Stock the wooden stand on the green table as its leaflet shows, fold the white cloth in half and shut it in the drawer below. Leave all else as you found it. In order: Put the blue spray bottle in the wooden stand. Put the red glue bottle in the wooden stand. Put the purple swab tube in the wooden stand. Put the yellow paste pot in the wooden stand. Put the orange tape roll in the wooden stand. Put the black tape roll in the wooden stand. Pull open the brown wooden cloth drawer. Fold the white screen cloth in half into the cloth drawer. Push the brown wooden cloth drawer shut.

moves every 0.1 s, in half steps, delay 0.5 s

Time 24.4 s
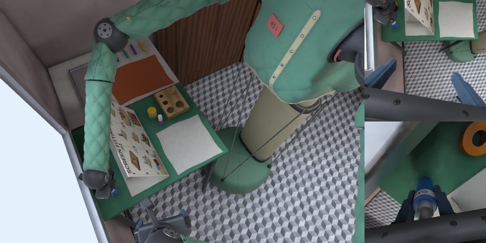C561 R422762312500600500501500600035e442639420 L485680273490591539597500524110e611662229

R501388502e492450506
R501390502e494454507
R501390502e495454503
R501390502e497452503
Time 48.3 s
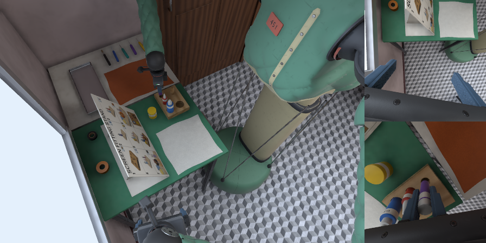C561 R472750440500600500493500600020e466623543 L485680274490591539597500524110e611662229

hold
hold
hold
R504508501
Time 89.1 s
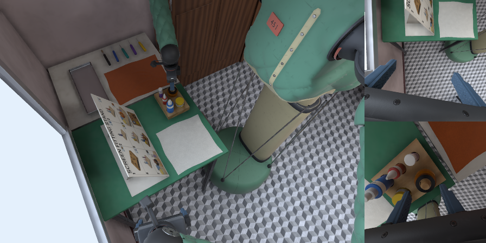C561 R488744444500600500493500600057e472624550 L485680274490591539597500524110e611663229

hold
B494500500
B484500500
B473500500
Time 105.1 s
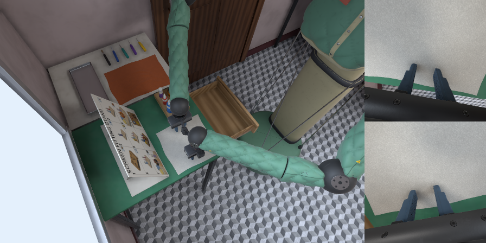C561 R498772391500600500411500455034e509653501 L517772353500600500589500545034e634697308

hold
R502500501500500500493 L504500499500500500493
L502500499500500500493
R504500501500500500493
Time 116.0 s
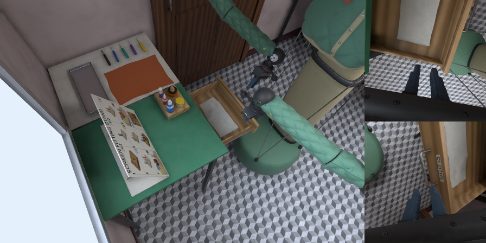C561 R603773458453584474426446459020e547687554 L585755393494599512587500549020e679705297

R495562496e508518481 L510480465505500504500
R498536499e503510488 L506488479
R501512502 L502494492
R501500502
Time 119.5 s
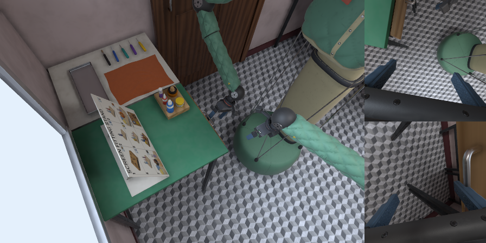C561 R549807425451583473427444460109e532684529 L590745373488597523588500548110e696690282

R525484514
R546476526
R561468535e507500525
R555446531e501488525
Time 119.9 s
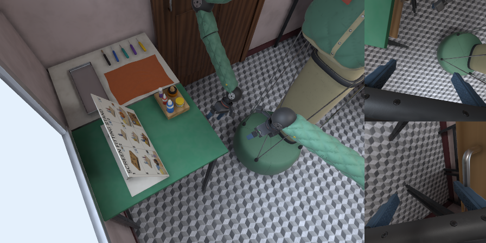C561 R546807424451583473427444460108e531684529 L590745373488597523588500548110e696690282

R546428526e495478530
R539422524e493474529
R532428518e493478525
R521444513e495482517
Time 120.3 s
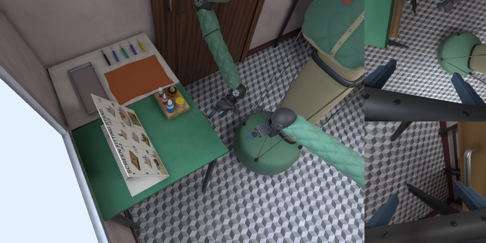C561 R555802429450582473428443460110e533684533 L590745373488597523588500548110e696690282

R517460507e495488509
R509480505
hold
hold
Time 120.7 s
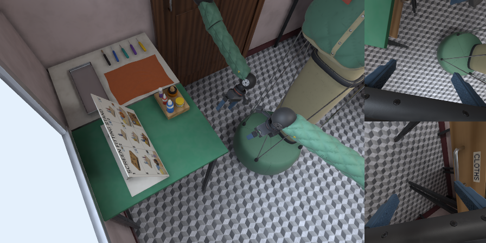C561 R563786434450582472428443460110e532679540 L590745373488597523588500548110e696690282

hold
hold
hold
hold
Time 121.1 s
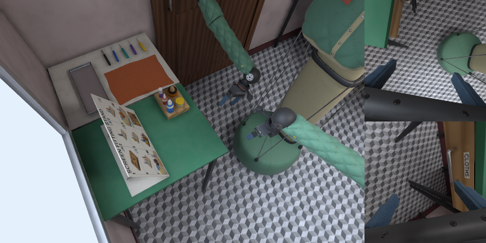C561 R565781435450582473428443460110e532677542 L590745373488597523588500548110e696690282

hold
hold
hold
hold
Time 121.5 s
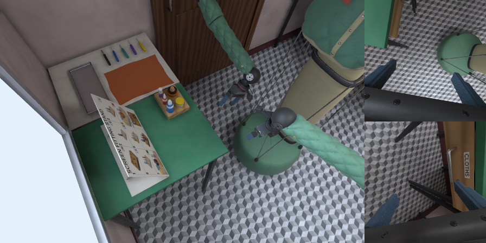C561 R565781435450582473428443460110e532677542 L590745373488597523588500548110e696690282

hold
hold
hold
hold
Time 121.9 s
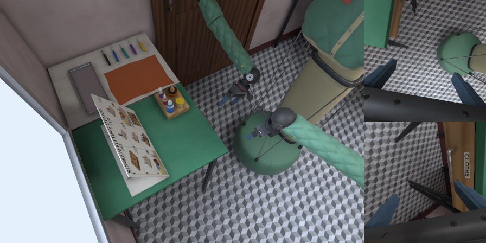C561 R565781435450582473428443460110e532677542 L590745373488597523588500548110e696690282

done
